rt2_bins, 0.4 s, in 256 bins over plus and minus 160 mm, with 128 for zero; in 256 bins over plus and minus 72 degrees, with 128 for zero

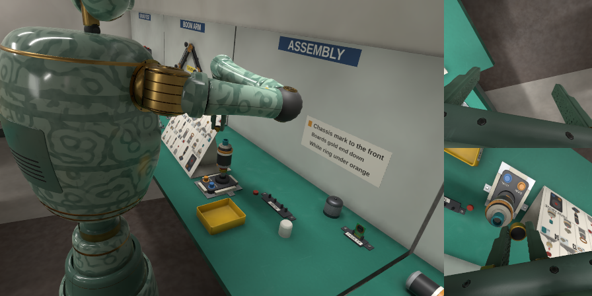R 399 -184 242, 0 0 -100, -20 98 0, 24. L 401 400 181, 0 1 -100, -42 91 0, 110. Base. Camera -435 -657 623, 79 43 -44, 50 -86 8

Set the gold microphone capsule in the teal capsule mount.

0 129 102 121 129 128 127 211 128 128 128 128 128 128 0 128 128 128
